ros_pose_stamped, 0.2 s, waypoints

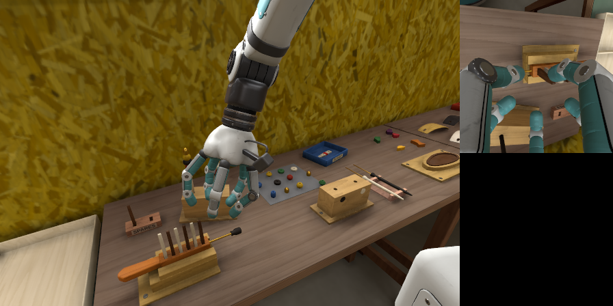R 403 369 139, -23 32 -92, 53 83 16, 63, tips 0 -36 147, 34 -11 146, 27 38 147, -21 29 147, -34 -11 147. Base. Camera 58 344 424, 89 -1 -46, -5 -100 -7
pose: {position: {x: 0.4026, y: 0.3692, z: 0.1393}, orientation: {x: -0.260, y: -0.944, z: -0.129, w: 0.157}}
gripper: {position: 0.0631}
thumb: {thumb_x: 0.0000, thumb_y: -0.0359, thumb_z: 0.1466}
index: {index_x: 0.0340, index_y: -0.0111, index_z: 0.1462}
middle: {middle_x: 0.0273, middle_y: 0.0379, middle_z: 0.1469}
ring: {ring_x: -0.0212, ring_y: 0.0291, ring_z: 0.1466}
little: {little_x: -0.0341, little_y: -0.0111, little_z: 0.1465}
base: {forward: 0.0000, left: 0.0000, turn_left: 0.000}

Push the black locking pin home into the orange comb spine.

pose: {position: {x: 0.4110, y: 0.3454, z: 0.1307}, orientation: {x: -0.292, y: -0.916, z: -0.182, w: 0.208}}
gripper: {position: 0.0563}
thumb: {thumb_x: 0.0000, thumb_y: -0.0343, thumb_z: 0.1462}
index: {index_x: 0.0320, index_y: -0.0105, index_z: 0.1457}
middle: {middle_x: 0.0233, middle_y: 0.0319, middle_z: 0.1463}
ring: {ring_x: -0.0198, ring_y: 0.0271, ring_z: 0.1461}
little: {little_x: -0.0321, little_y: -0.0106, little_z: 0.1460}
base: {forward: -0.0002, left: -0.0001, turn_left: 0.000}
